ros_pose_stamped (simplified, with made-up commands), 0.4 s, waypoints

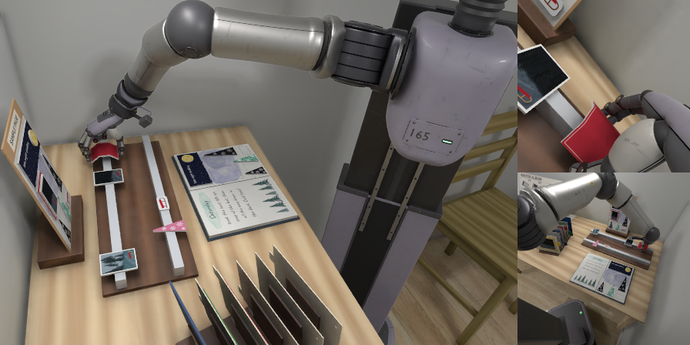R 127 -680 37, 0 0 -100, 64 -77 0, 58, tips 13 5 105, 20 76 106, 5 75 105, -8 35 49. Base. Camera 764 -127 623, -77 -20 -61, -33 94 11
pose: {position: {x: 0.1273, y: -0.6803, z: 0.0370}, orientation: {x: 0.941, y: 0.339, z: 0.001, w: 0.001}}
gripper: {position: 0.0577}
thumb: {thumb_x: 0.0130, thumb_y: 0.0050, thumb_z: 0.1045}
index: {index_x: 0.0196, index_y: 0.0762, index_z: 0.1058}
middle: {middle_x: 0.0049, middle_y: 0.0746, middle_z: 0.1054}
ring: {ring_x: -0.0085, ring_y: 0.0354, ring_z: 0.0492}
base: {forward: 0.0000, left: 0.0000, turn_left: 0.000}

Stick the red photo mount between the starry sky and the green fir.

pose: {position: {x: 0.1271, y: -0.6798, z: 0.0527}, orientation: {x: 0.941, y: 0.339, z: 0.001, w: 0.001}}
gripper: {position: 0.0621}
thumb: {thumb_x: 0.0130, thumb_y: 0.0035, thumb_z: 0.1045}
index: {index_x: 0.0196, index_y: 0.0792, index_z: 0.1058}
middle: {middle_x: 0.0049, middle_y: 0.0761, middle_z: 0.1054}
ring: {ring_x: -0.0084, ring_y: 0.0364, ring_z: 0.0477}
